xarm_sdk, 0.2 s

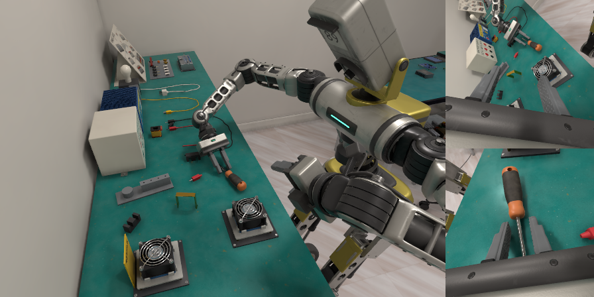R 375 -231 18, -13 78 -61, 99 17 0, 30. L 379 156 291, 0 -87 -50, -42 45 -78, 60. Base. Camera 649 517 694, -28 -76 -59, -93 37 -3
right.set_servo_cartesian([374.5, -230.8, 18.3, 180.0, -52.2, 99.8])
right.set_gripper_position(232)
left.set_servo_cartesian([379.3, 155.6, 291.4, -122.5, -21.5, -166.9])
left.set_gripper_position(464)
base.move(0.0, 0.0, 0.0)

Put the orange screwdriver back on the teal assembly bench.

right.set_servo_cartesian([374.2, -230.7, 18.2, 180.1, -52.0, 99.8])
left.set_servo_cartesian([379.1, 155.6, 291.6, -122.5, -21.6, -167.0])
